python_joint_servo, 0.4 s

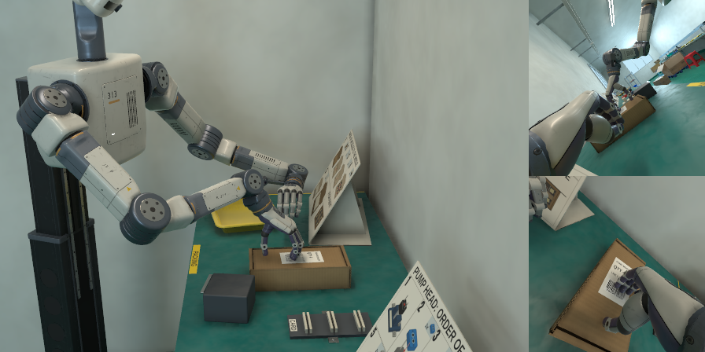R joints 46 2 -73 80 20 -72 48, 514 124 82, -8 -5 -100, 91 41 -9, 59, tips 15 9 124, 21 84 125, 4 81 125, -13 85 122, -27 87 109. L joints 8 44 -10 61 130 -88 -109, 443 333 91, 16 -69 -71, -16 69 -71, 0, tips 15 -43 123, 21 -54 125, 4 -49 125, -13 -51 121, -27 -53 109. Torso joints 816. Base. Camera 1121 -1428 846, -37 88 -31, 92 38 -2
right.servo_j([0.795, 0.037, -1.280, 1.398, 0.352, -1.255, 0.840])
right.gripper.move(0.059)
right.move_thumb(0.015, 0.009, 0.124)
right.move_index(0.021, 0.084, 0.125)
right.move_middle(0.004, 0.081, 0.125)
right.move_ring(-0.013, 0.085, 0.122)
right.move_little(-0.027, 0.087, 0.109)
left.servo_j([0.142, 0.766, -0.180, 1.066, 2.273, -1.534, -1.906])
left.gripper.move(0.000)
left.move_thumb(0.015, -0.043, 0.123)
left.move_index(0.021, -0.054, 0.125)
left.move_middle(0.004, -0.049, 0.125)
left.move_ring(-0.013, -0.051, 0.121)
left.move_little(-0.027, -0.053, 0.109)
torso.move(0.816)
base.move(0.000, 0.000, 0.000)

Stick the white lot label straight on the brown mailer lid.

right.servo_j([0.836, -0.035, -1.256, 1.236, 0.384, -1.190, 0.783])
right.gripper.move(0.061)
right.move_thumb(0.015, 0.008, 0.125)
right.move_index(0.021, 0.085, 0.126)
right.move_middle(0.004, 0.086, 0.126)
right.move_little(-0.027, 0.086, 0.109)
left.servo_j([0.144, 0.765, -0.181, 1.063, 2.272, -1.535, -1.906])
left.move_thumb(0.015, -0.045, 0.123)
left.move_index(0.021, -0.051, 0.125)
